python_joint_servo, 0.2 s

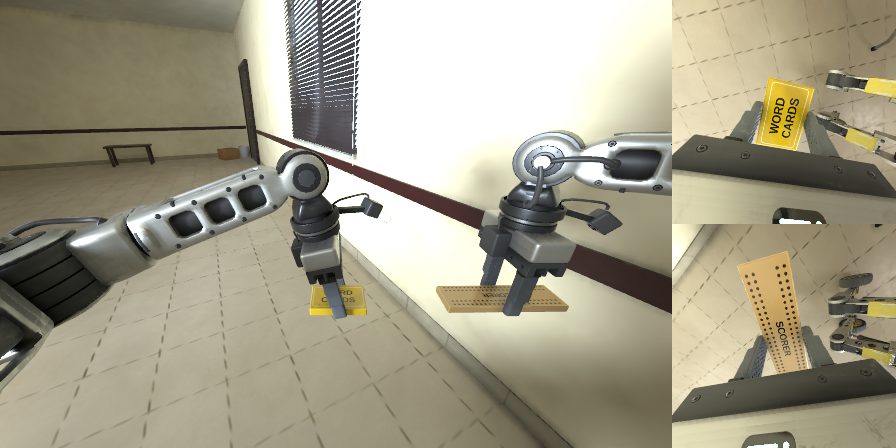R joints 129 52 -121 103 -67 86 -46, 431 -259 153, 0 0 -100, -100 0 0, 50. L joints 88 18 -73 89 93 -94 -18, 448 -7 135, 0 -24 -97, -100 0 0, 58. Torso joints 245. Base. Camera 132 0 412, 91 -1 -42, -1 -100 0
right.servo_j([2.249, 0.903, -2.118, 1.797, -1.178, 1.500, -0.809])
right.gripper.move(0.050)
left.servo_j([1.539, 0.316, -1.268, 1.561, 1.616, -1.637, -0.322])
left.gripper.move(0.058)
torso.move(0.245)
base.move(0.000, 0.000, 0.000)

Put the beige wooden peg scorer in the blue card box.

right.servo_j([2.250, 0.904, -2.118, 1.799, -1.178, 1.500, -0.808])
right.gripper.move(0.047)
left.servo_j([1.540, 0.316, -1.267, 1.562, 1.616, -1.637, -0.321])
left.gripper.move(0.056)
base.move(-0.054, -0.002, 0.050)
